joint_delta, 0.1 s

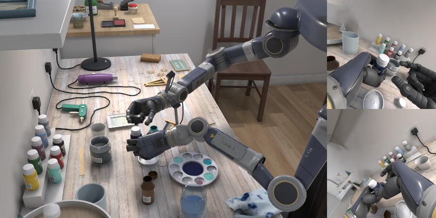R joints 50 59 -97 83 58 6 84, 621 -55 162, 26 96 -13, 96 -26 6, 27, tips 15 18 124, 15 75 125, 7 43 74, -10 41 66, -21 39 60. L joints 20 43 -70 83 -10 -48 122, 646 -21 100, 52 -67 -53, -82 -58 -6, 0, tips 15 -38 121, 23 -53 123, 6 -53 122, -11 -46 58, -22 -42 51. Torso joints 499. Camera 693 847 768, -14 -84 -53, -99 16 2

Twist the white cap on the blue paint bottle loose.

R461457547481493477475501t500499500i500501500m500500500r500500500l500500500 L500500500500500499500500t503461477i496520490m498518487r500502500l500500501
